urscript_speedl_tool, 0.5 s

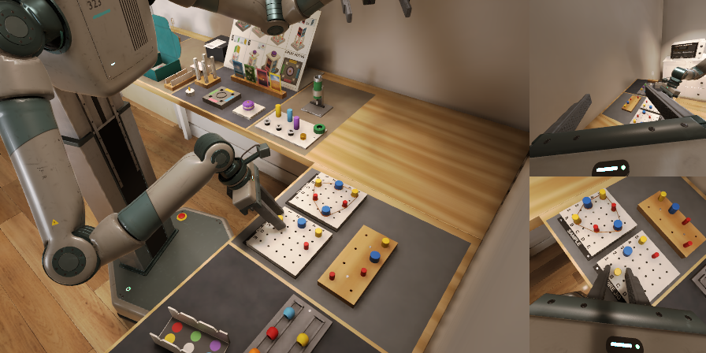R -11 686 598, 49 87 3, 7 0 -100, 36. L 258 315 923, -5 19 -98, -100 4 5, 128. Camera 719, -5 67 74, 100 7 0

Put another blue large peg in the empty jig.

speedl(in_tool([0.087, 0.037, -0.032, 0.00, 0.00, 0.00]), a=5) # right
rq_move(184) # right
speedl(in_tool([0.000, 0.000, 0.000, 0.00, 0.00, 0.00]), a=5) # left
rq_move(0) # left
